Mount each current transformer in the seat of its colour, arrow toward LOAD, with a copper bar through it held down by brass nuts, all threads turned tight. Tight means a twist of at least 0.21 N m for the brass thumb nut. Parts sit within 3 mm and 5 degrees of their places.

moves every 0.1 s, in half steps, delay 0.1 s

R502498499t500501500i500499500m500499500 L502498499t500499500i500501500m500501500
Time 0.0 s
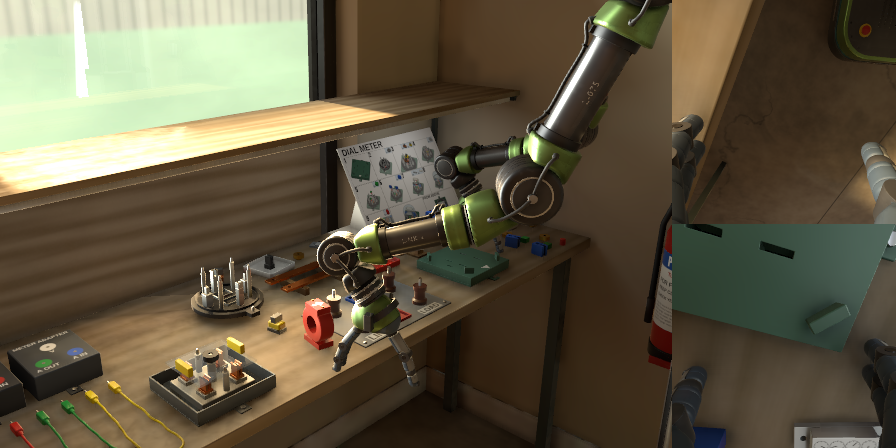C520 R591671684500600500410500543126t500425646i512574647m488574647e634582638 L514671523500600500590500457126t500575645i512426647m488426647e578582519

R504484499506500510500t500509500i500491500m500491500 L502484499504500511500t500491500i500509500m500509500
R505460496513498527500t500512500i500488500m500488500 L504460499513500527500t500488500i500512500m500512500
R513442489525490542500t500511500i500489500m500489500 L505440496520498546500t500489500i500511500m500511500
R520434475537474552500t500510499i500491499m500491499 L506432493526496561500t500489500i500511500m500511500
R527440459550456551500t500506501i500495501m500495501 L502438495526492567500t500489500i500511500m500511500
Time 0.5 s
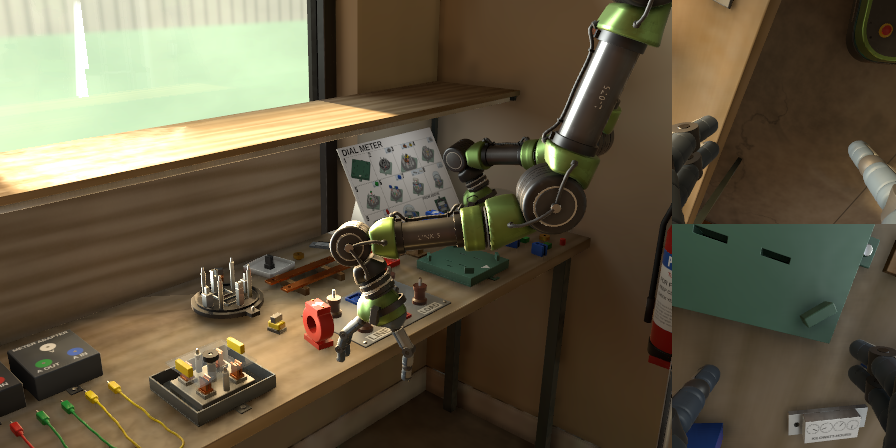C520 R591666684486599507410484540106t500438646i512561647m488561647e642586631 L514665523485599507589516458107t500563646i512439647m488439647e587586517

R531456447559440541500t500501500i500499500m500499500 L497454497525486563500t500489500i500511500m500511500
R525470439564430527500t500505500i500496500m500496500 L492466501523478553500t500489500i500511500m500511500
R517476433566424511500t500518500i500486500m500487500 L488472507526468539500t500489500i500511500m500511500
R502470428563422497500t500501500i500499500m500500499 L488468513531456524500t500489500i500511500m500511500
R486460426556420485500t500496499m500503499 L492458523536442505500t500489500i500511500m500511500
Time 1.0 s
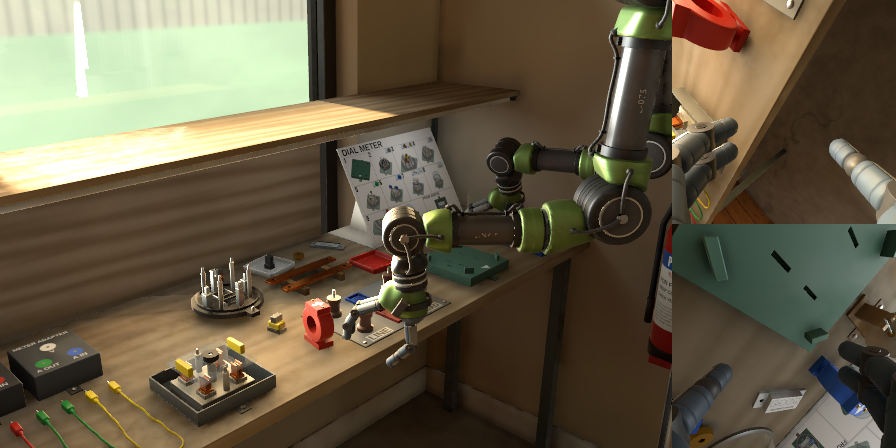C520 R595658674457585531410459489082t500451646i512550647m488551647e669589607 L512657524449584517581553476073t500546646i512455647m488455647e610589514

R471452425547422477500t500491499i500506499 L495452530543432490500t500489500i500512500m500512500
R459450428539426472500m500502500 L494452534544424476500t500488500i500512500m500512500
R453450430531430471500 L493458537546420469500t500496499i500503499m500503499
R450454432524434469500 L494464539545418465500t500486497i500510498m500510498
R447456435521436470500 L494468539544416464500t500497499i500502499m500502499
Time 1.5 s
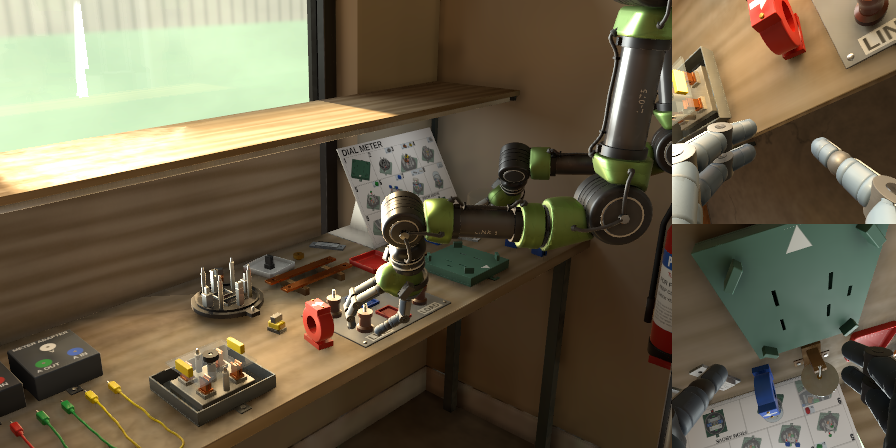C520 R588649660454583532425484436095t500443645i512556646m488556647e682587607 L510649530449585516584545530046t500532645i512469646m488469646e611589514

R445458436517438472500 L496472540541414462500t500487497i500510498m500510498
R445460436515438473500 L496474540537414462500t500502501i500500501m500500501
R445460436513438473500 L496476540535412463500t500495499i500504500m500504500
R446460437511438474500 L496478540533412464500t500506502i500497501m500497501
R446460437510438477500 L498478539529410465500
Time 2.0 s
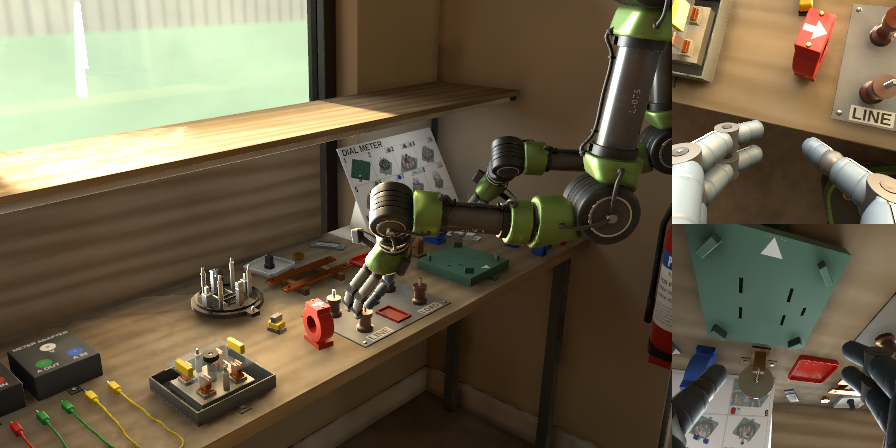C520 R577641647459588524457504410096t500443645i512556646m488556647e679588612 L509644537463592512557512581031t500523644i512475646m488475646e606589514

R447462441509440479500 L498478539526412466500
R453466445508446482500 L499480535521420470500
R464474456506458487500 L498484529517436476500
R478484472503474492500 L500490517509460486500
hold
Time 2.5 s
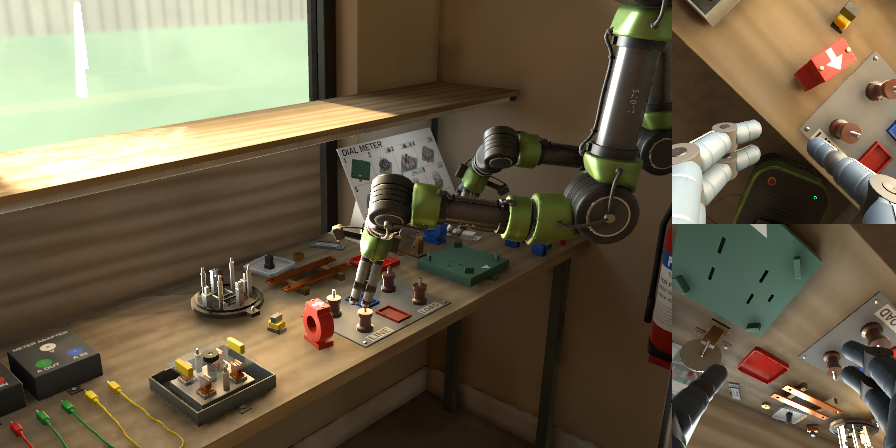C520 R568635636464592515493513401096t500443645i512556646m488556647e673589614 L508640544477597510508492599038t500528646i512473646m488473646e606589514

hold
L503498501
hold
hold
R503498501
hold
L504498499
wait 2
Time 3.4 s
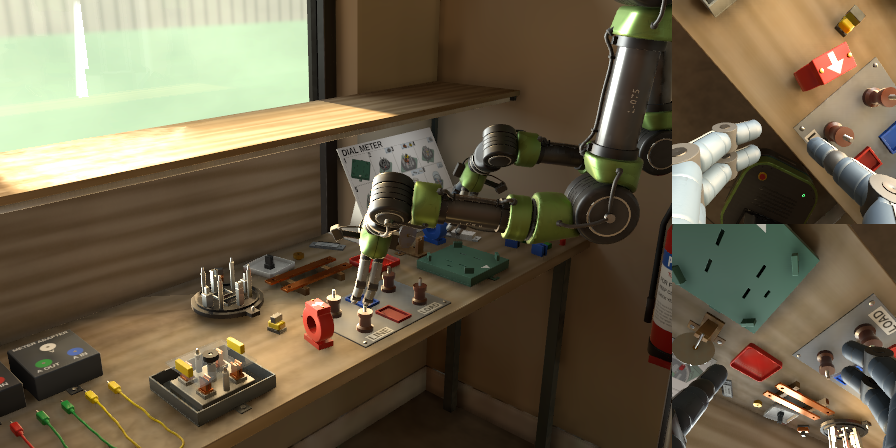C520 R567634635465592514496514401096t500443645i512556646m488556647e672589614 L508640545478597510502490600038t500528646i512473646m488473646e606589514

hold
hold
B503494498
B509484496
B517471493
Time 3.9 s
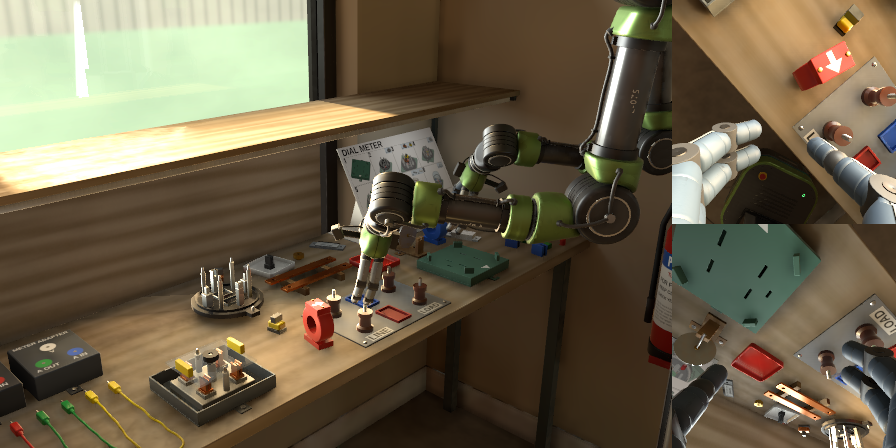C520 R567634636465592515496514401096t500443645i512556646m488556647e672589615 L509640546478597510503490599038t500528646i512473646m488473646e607589515

B524460490
B528451487
B530446485
B530446485
B529449486
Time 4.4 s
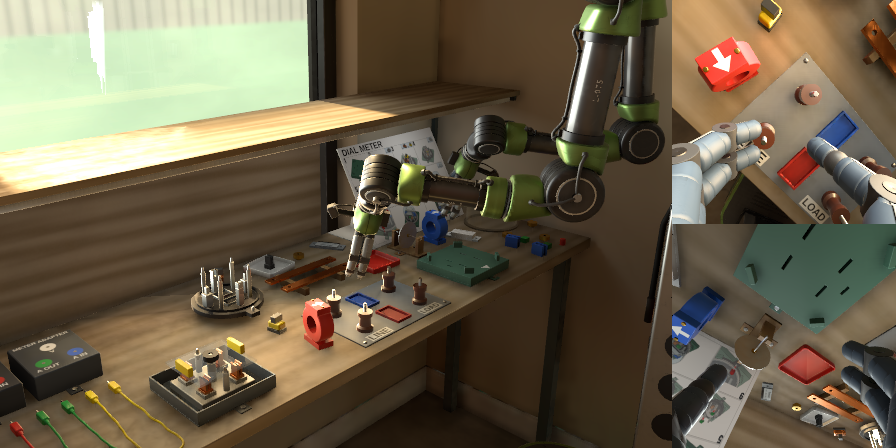C520 R569635668465593515492513401096t500443645i512556646m488556647e673589638 L506640581478597511507491599038t500528646i512473646m488473646e603589541

B526455488
B521464490
B514475493
B507488497
hold
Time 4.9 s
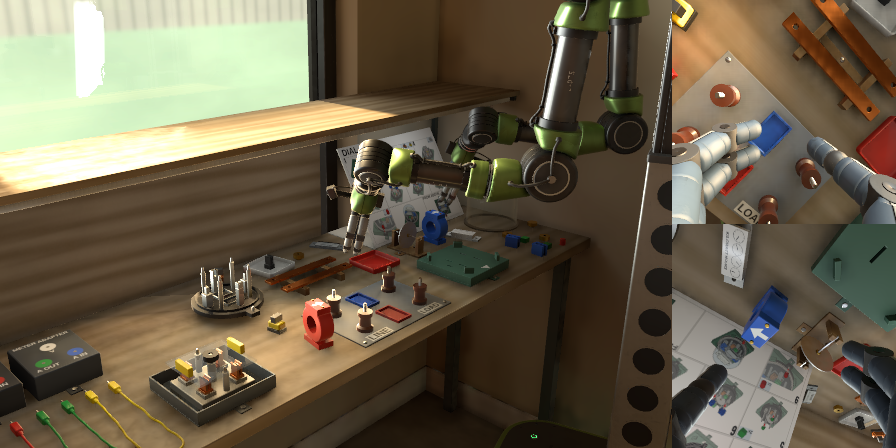C520 R572635694466593516488513402096t500443645i512556646m488556647e675589663 L506640609479597511511491599038t500528646i512473646m488473646e601589568

hold
hold
hold
R500502506
hold
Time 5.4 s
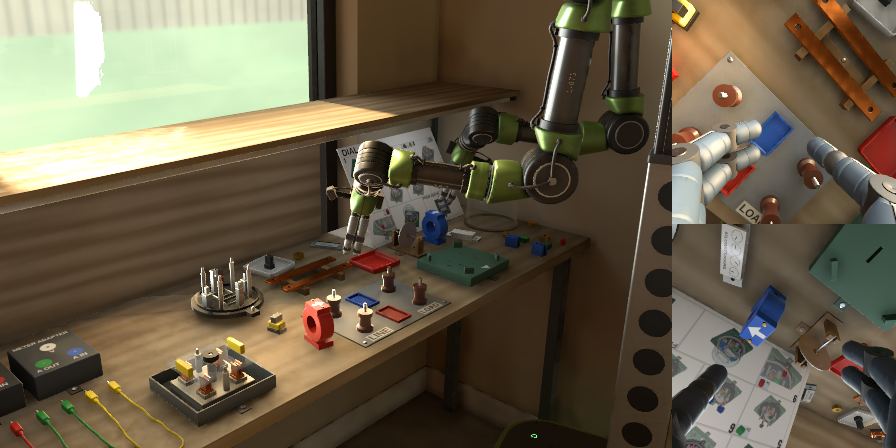C520 R571634692466592517488514402096t500443645i512556646m488556647e675589663 L506640607479597512510490599038t500528646i512473646m488473646e601589569

hold
hold
hold
hold
hold
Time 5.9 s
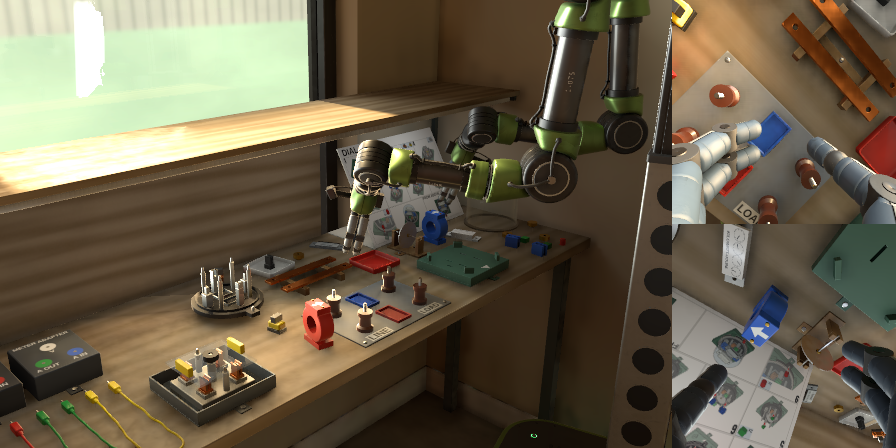C520 R571634693466592517488514402096t500443645i512556646m488556647e675589664 L506640608479597512510490599038t500528646i512473646m488473646e601589569

hold
R499514509510484498500 L488510513510480498500
R498528518521468498500 L472520528520460496500
R499544526533448496500 L457534543531436492500
R500554532539436496500 L446544553536424488500
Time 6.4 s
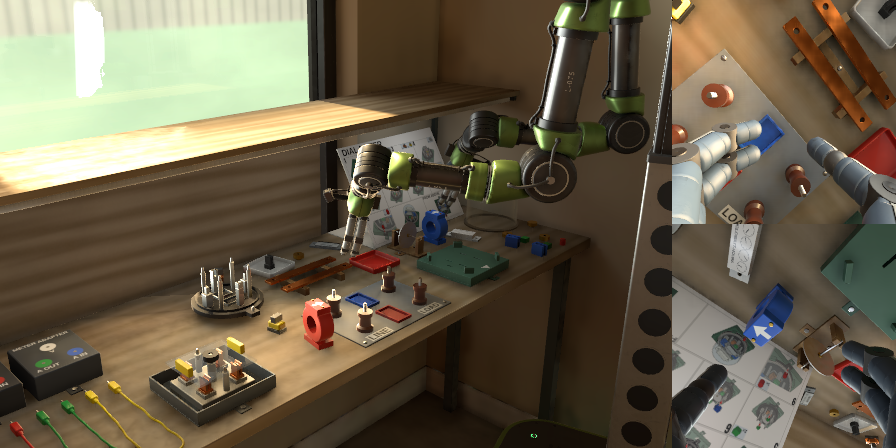C520 R571637695465592519498520402096t500443645i512556646m488556647e676589663 L503642610479597515499485599038t500528646i512473646m488473646e601589569

R507566534543430496500 L438560561534418482500
R514572531544428498500 L434572567525418477500
R531558520540430499500 L428570573501426470500
R540536508532434498500 L423558577478438461500
R536520503521448498500 L429538571466454462500
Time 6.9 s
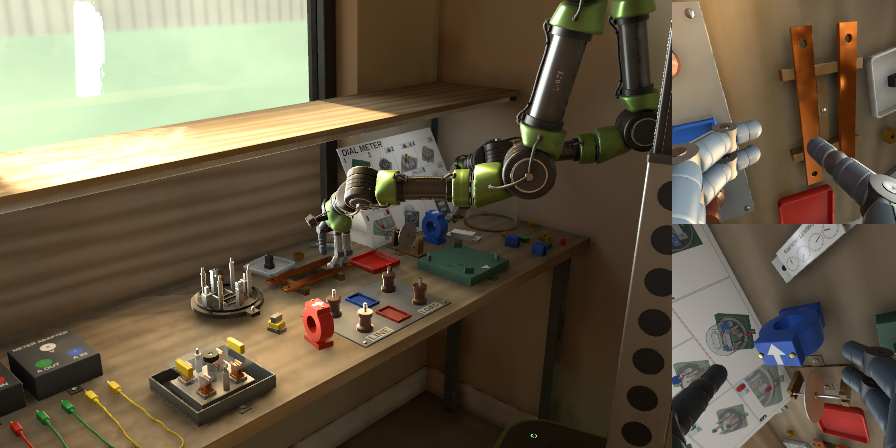C520 R573648701457586526540545420096t500443645i512556646m488556647e685587661 L491654622485597518447476581038t500528646i512473646m488473646e593588572

R520516503514462499500 L443522557465468466500
R508510503508478499500 L466510535474482478500
hold
hold
L503498501497498499500
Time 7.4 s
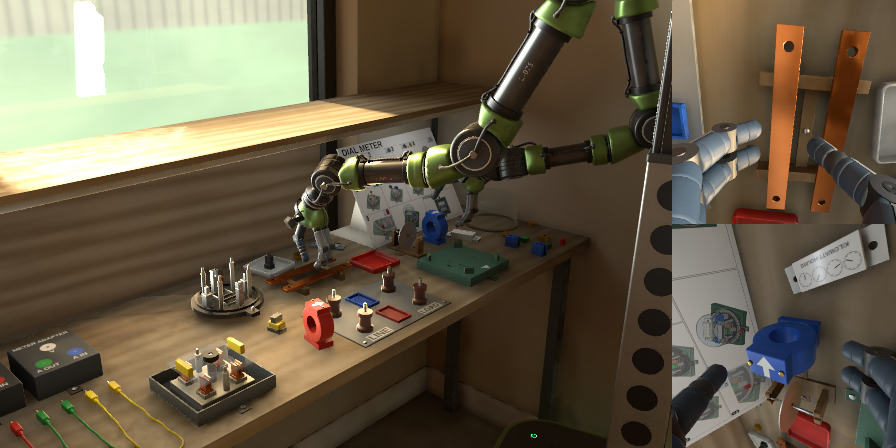C520 R576651702453585524556550434096t500443645i512556646m488556647e692585657 L482659631501600499431502572038t500528646i512473646m488473646e570580585

hold
hold
hold
R490516502t500504500i500495500m500496500 L501512497
R482532503498502501500i500496500m500497500 L500526496
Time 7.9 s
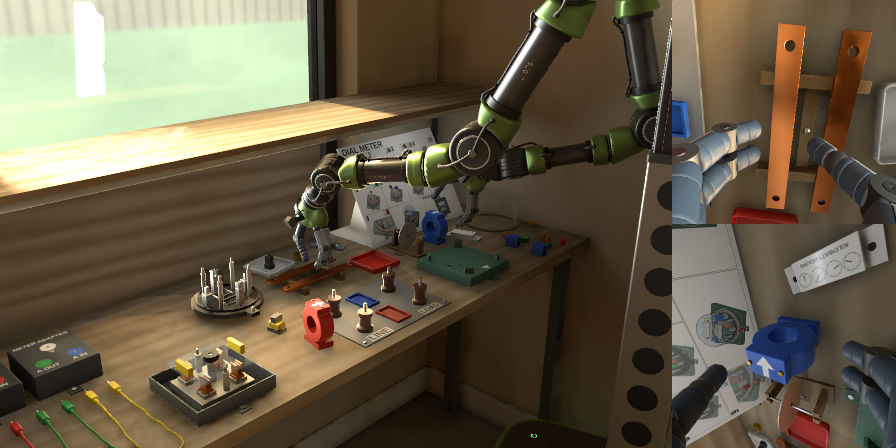C520 R576651702452585524556550434095t500443645i512556646m488556647e692585657 L482659631502600498431503572038t500528646i512473646m488473646e570580585

R472546506t500516501i500488501m500488501 L502538493
R469552510500504500500t500504500i500496500m500497500 L500544494
R470550512t500499500i500501500 L500542496
R476546509500502500500i500504500 L501538497
R482538509t500497500m500502500 L503530497
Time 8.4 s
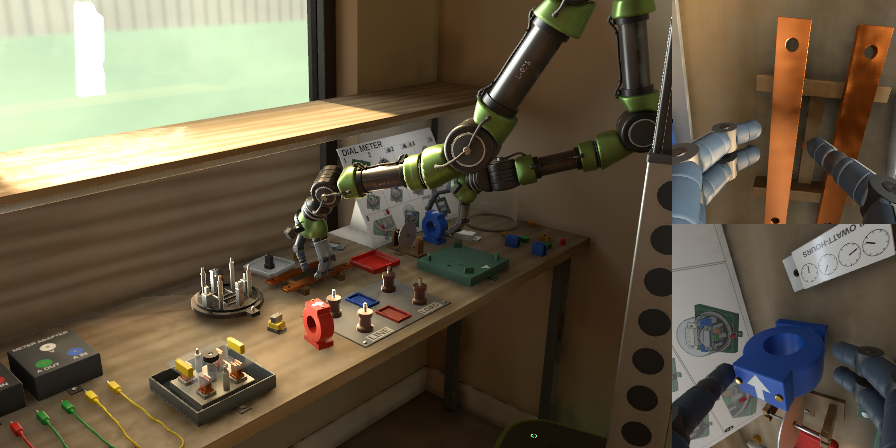C520 R570660703453585524555550433083t500449646i512549647m488550647e684587659 L482666630502600498431503572038t500528646i512473646m488473646e567579586

R488524507m500501500 L504520499
R495514504
R498506501 L502504499
hold
hold
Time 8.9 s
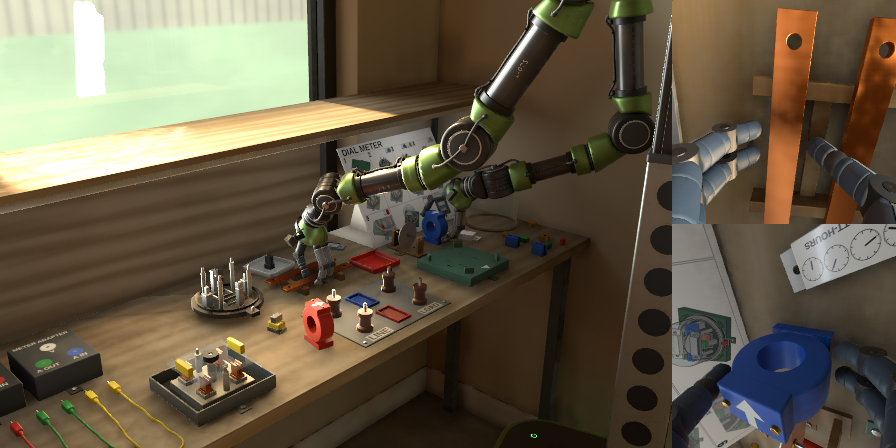C520 R568664704453585524555550433086t500448646i512551647m488551647e680588659 L482670630502600498431503572038t500528646i512473646m488473646e566578587

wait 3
R502498499
hold
R504498499
hold
hold
R502498499
hold
hold
Rt500504500i500496500m500496500 L504498499500498500500t500495500i500504500m500504500
hold
Rt500504500i500496500m500496500 Lt500495500
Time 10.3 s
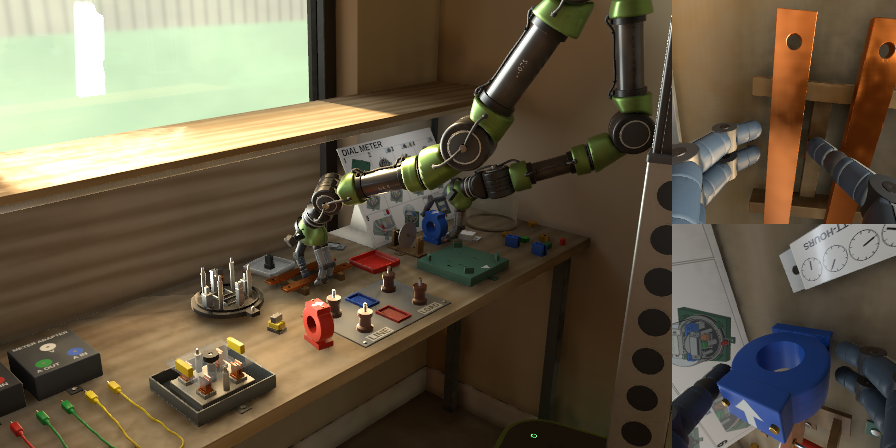C520 R568664704453585524555550433085t500448646i512551647m488550647e680588659 L482670630502600498431503572037t500527646i512474646m488474646e566578587

Rt500504500i500495500m500495500 Lt500495500i500504501m500504501
Rt500504500m500495500 Lt500495500i500504501m500504501
Rt500499500i500495500m500495500 Lt500495500i500504500m500504500
Rt500499500i500495500m500495500 Lt500501500i500506500m500506500
Ri500495500m500500499 Lt500501500i500503500m500506500
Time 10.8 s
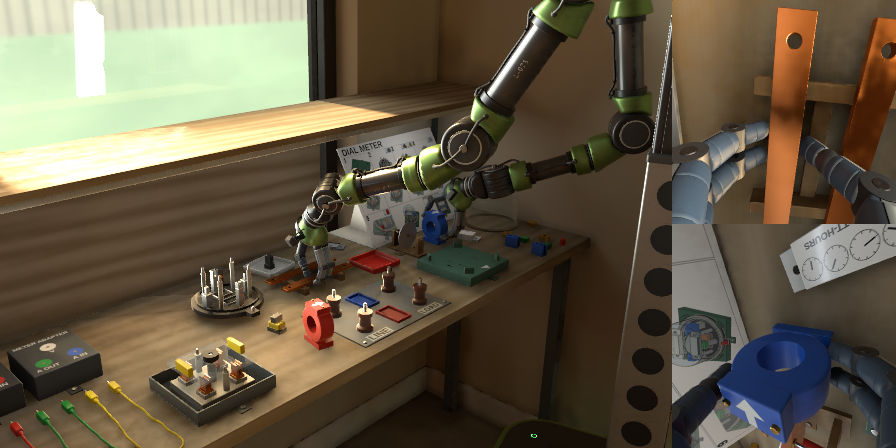C520 R568664704453585524555550433074t500452646i512544647m488543647e680588660 L482670630502600498430503571023t500520646i512480647m488480647e566578587

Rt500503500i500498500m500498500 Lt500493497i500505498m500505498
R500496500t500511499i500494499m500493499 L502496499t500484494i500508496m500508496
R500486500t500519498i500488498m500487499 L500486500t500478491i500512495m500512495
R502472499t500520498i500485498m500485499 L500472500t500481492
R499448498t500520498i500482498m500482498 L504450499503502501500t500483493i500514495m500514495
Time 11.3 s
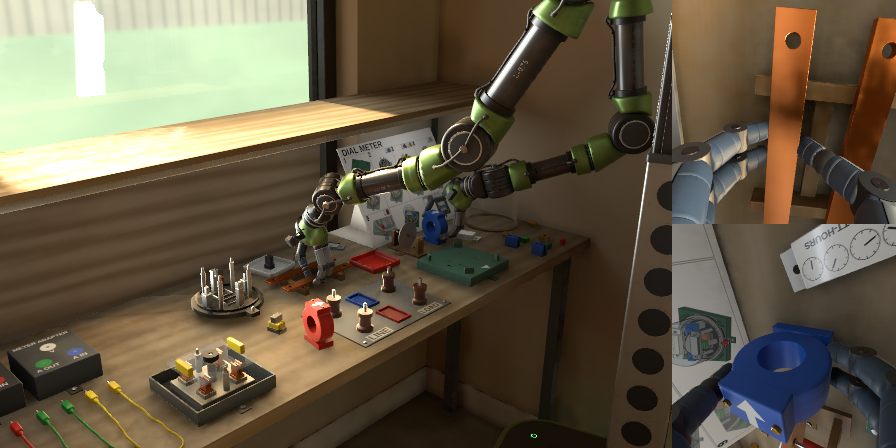C520 R568664704453585524555549433070t500455645i512543647m488542646e680588659 L482670630502600498430503571019t500518645i512481646m488481647e566578587

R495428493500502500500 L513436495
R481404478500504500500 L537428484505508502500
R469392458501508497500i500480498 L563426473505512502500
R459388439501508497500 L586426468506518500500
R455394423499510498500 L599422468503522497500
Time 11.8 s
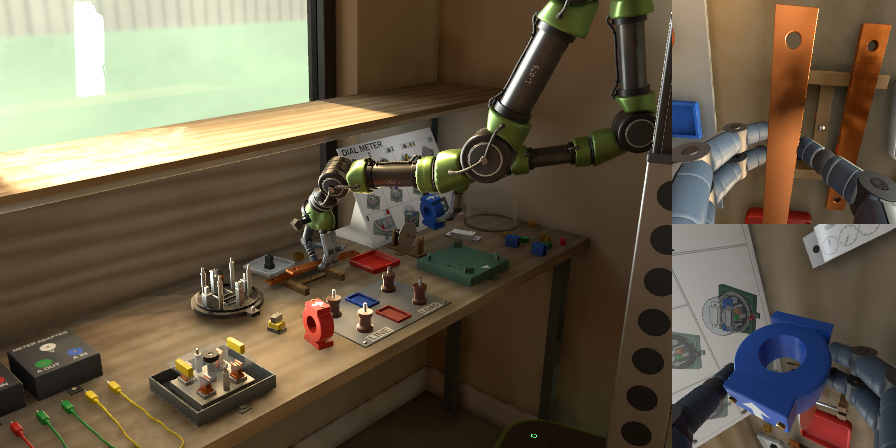C520 R565648701454585526554550432067t500457645i512542647m488540647e683587660 L488658628501600500433500574019t500517644i512481646m488481647e575583582

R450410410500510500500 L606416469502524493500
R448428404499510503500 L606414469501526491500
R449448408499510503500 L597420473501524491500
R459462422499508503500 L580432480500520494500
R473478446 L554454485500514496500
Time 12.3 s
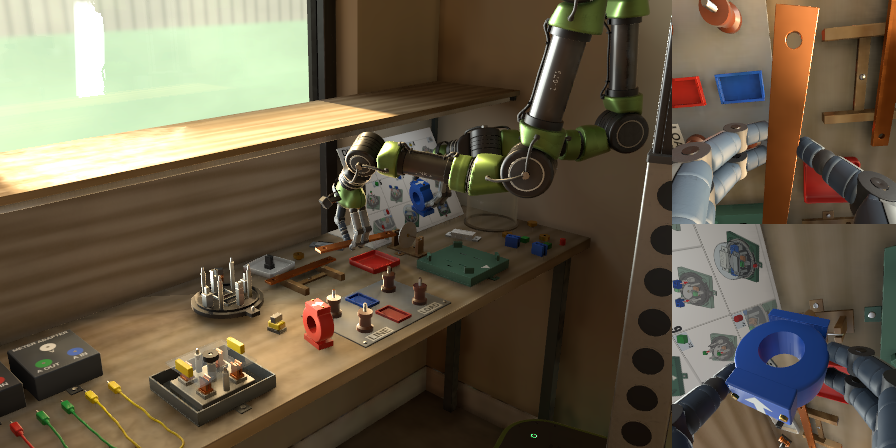C520 R555633685456585529549550428066t500458645i512542647m488539647e675589665 L507643622504600501446501584019t500517644i512481646m488481647e593588574

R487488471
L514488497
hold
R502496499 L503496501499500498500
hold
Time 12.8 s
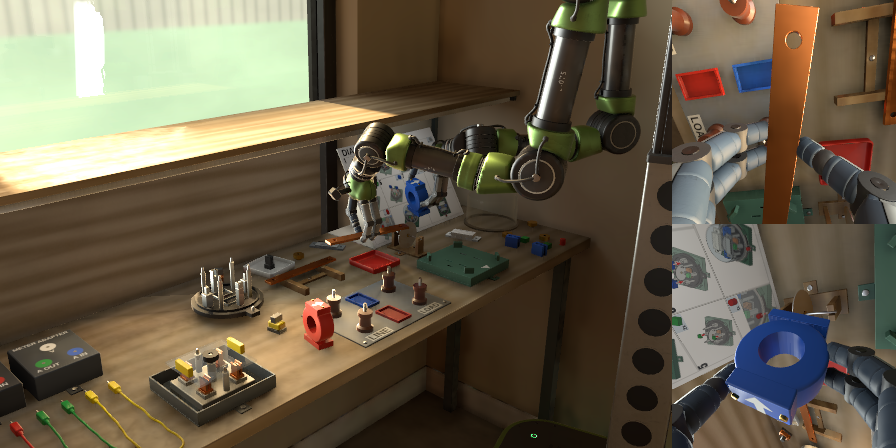C520 R552632680456585529547549427066t500458645i512542647m488539647e670589665 L512639621506600501450502586019t500517644i512481646m488481647e598589572

L502496499
B500501501
B500508510
B500520527
B499533546
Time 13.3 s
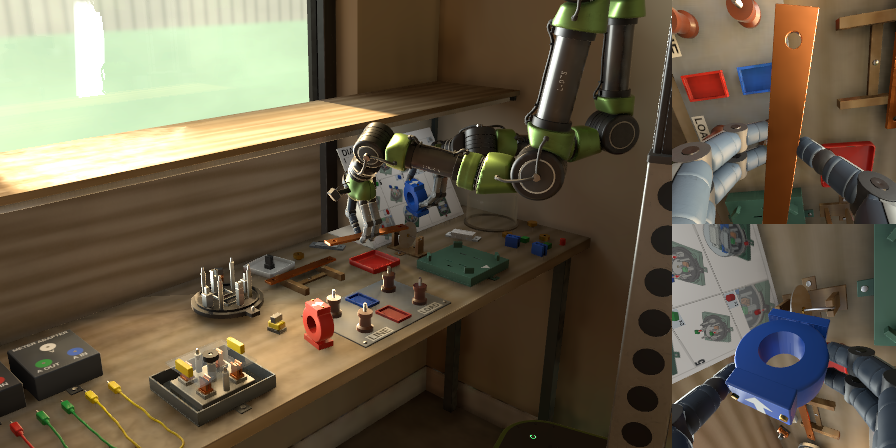C520 R550632677455585528549549428066t500458645i512542647m488539647e669589664 L512638617506600500448503585019t500517644i512481646m488481647e597589571

B499542558
B499546562
B499544558
Lt500484494m500515494 B499535547
B499522531
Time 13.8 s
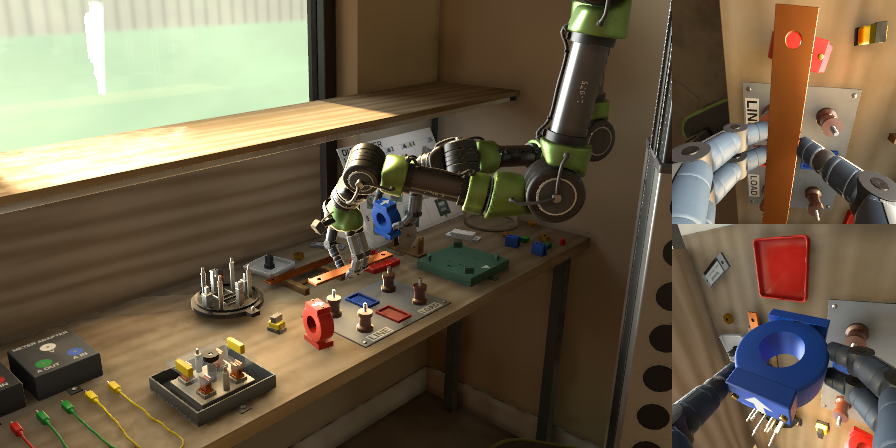C520 R527632632451585519563550440066t500458645i512542647m488539647e648589648 L502639566506600503432502573019t500517644i512481646m488481647e596589542

hold
hold
hold
hold
hold
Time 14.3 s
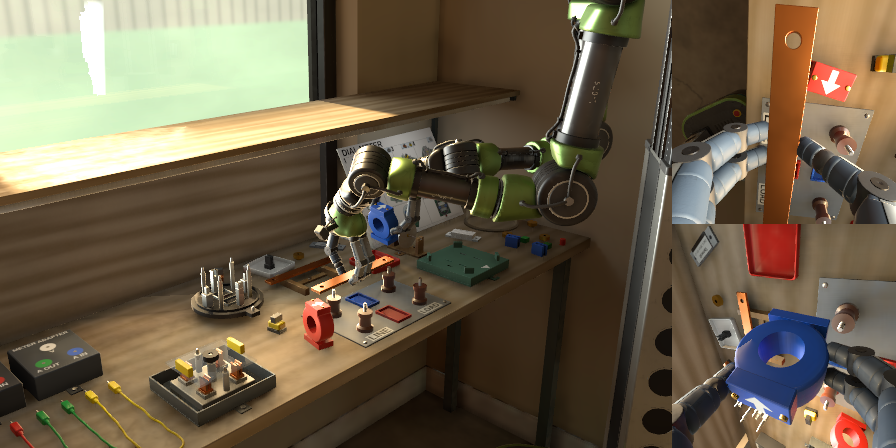C520 R526632628450585516564549441066t500458645i512542647m488539647e644589643 L503638561506600502429503571019t500518645i512481646m488481647e597589535

hold
hold
hold
hold
hold
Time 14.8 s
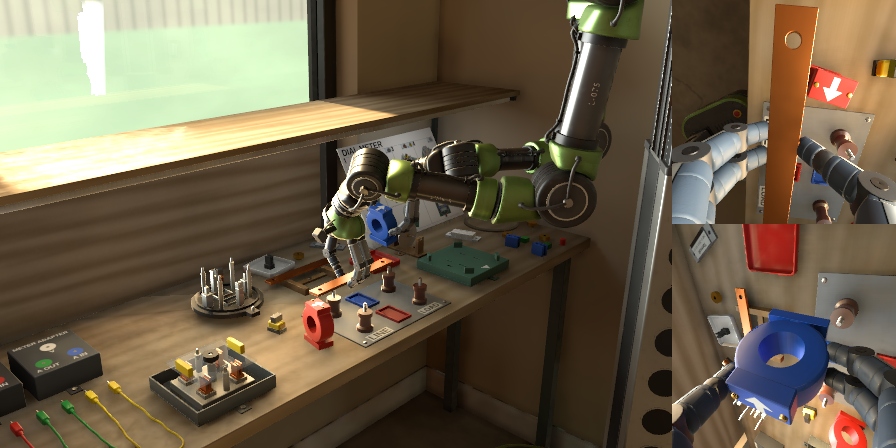C520 R525632626450585517565550442066t500458645i512542647m488539647e643589643 L502639559506600502429502571019t500518645i512481646m488481647e597589534

hold
hold
hold
R501506491 L489506517
R498520484500502500500 L475516540
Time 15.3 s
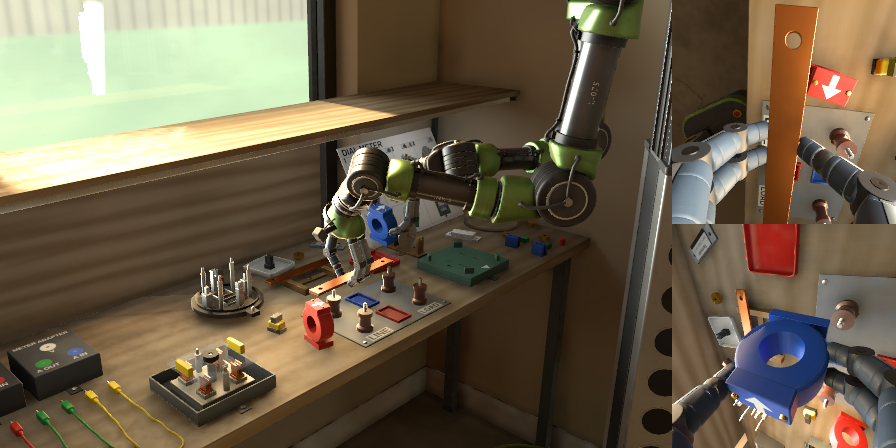C520 R525632626450585517565549442066t500458645i512542647m488539647e643589643 L502639559506600502429503571019t500518645i512481646m488481647e597589535

R494534474500504500500 L455530567
R490546468 L441538585
R487554462500506500500 L436544596500502500500
R488558458 L440544600
R489562455501506502500 L471534595
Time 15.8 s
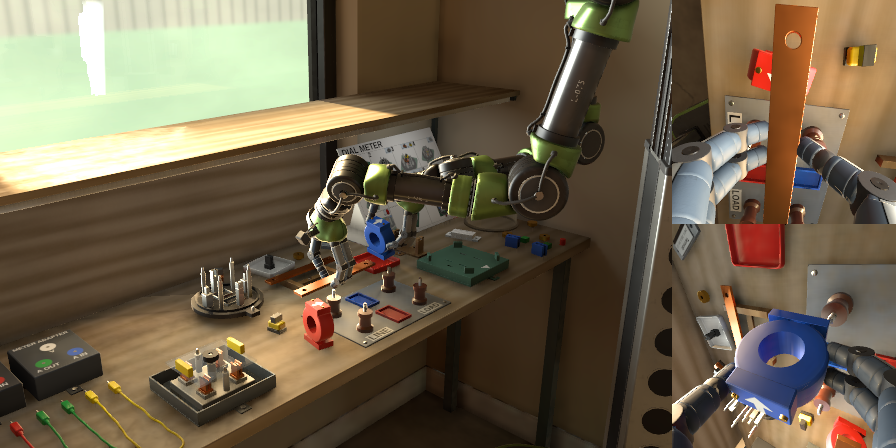C520 R523640621451585518563549440066t500458645i512542647m488539647e639589641 L492646573506600502429503571019t500518645i512481646m488481647e587587538

R492562458503506501500 L501520581
R497546469 L517508555
R502524482500502500500
Ri500484497m500488498
hold
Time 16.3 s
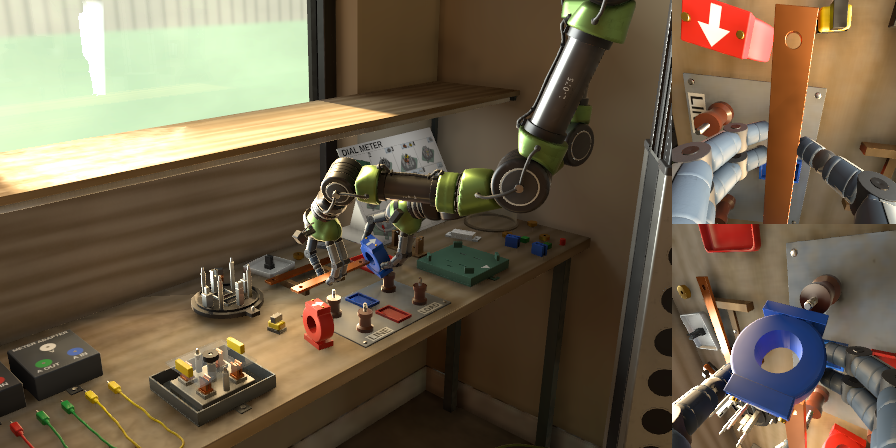C520 R521648614450584520561551439065t500455645i512539647m488536646e631589636 L491650586506600502430503571019t500518645i512481646m488481647e581585543

Rt500520498i500486498m500491499
hold
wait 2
L504494500
hold
hold
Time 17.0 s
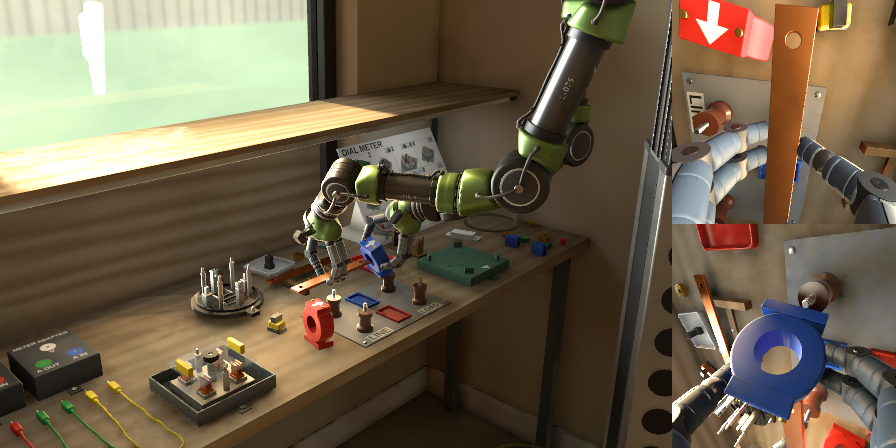C520 R521649614450584520561551439065t500455645i512539646m488536647e631589636 L491650586506600502430503571019t500518645i512481646m488481647e582585543

hold
R509500507496498501500
R510494509489494504500
R513490510480488510500
R513488512472484515500 Lt500485494m500516493
R513494512467480521500
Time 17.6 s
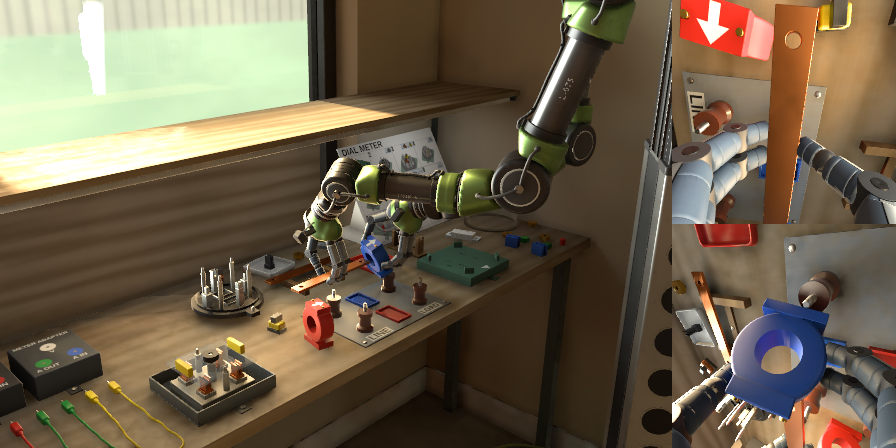C520 R521648614448584515562549439065t500456645i512540647m488537647e634589638 L492650586506600502430503571019t500518645i512481646m488481647e582585543

R511502511466478522500i500484498m500490498
R510518509466478522500 L503496501
R511532506467478521500
R513544506469480519500
R517554504473482515500
